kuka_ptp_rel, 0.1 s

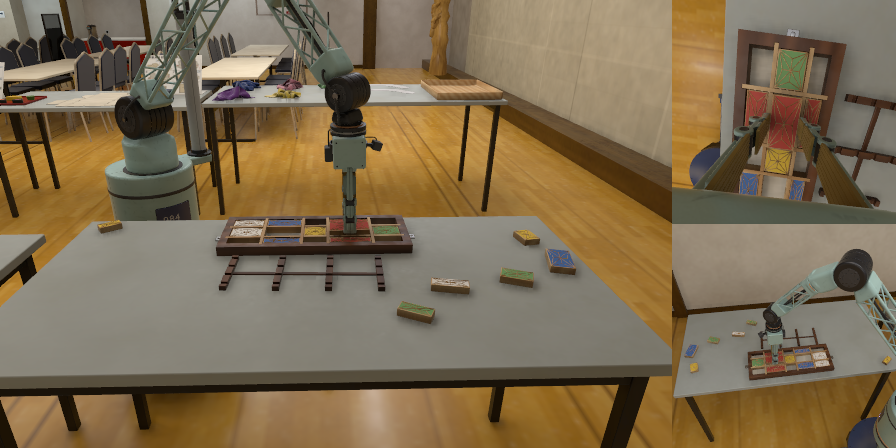R joints -12 40 100 4 40 -37, 795 181 60, -1 4 -100, 72 -69 -4, 55. Torso joints 12. Base. Camera 1623 -699 585, -65 65 -41, 71 71 0

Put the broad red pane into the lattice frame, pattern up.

PTP_REL {A1 -0.44, A2 0.10, A3 0.13, A4 -1.34, A5 -0.36, A6 1.47}
GRIP(45.0)
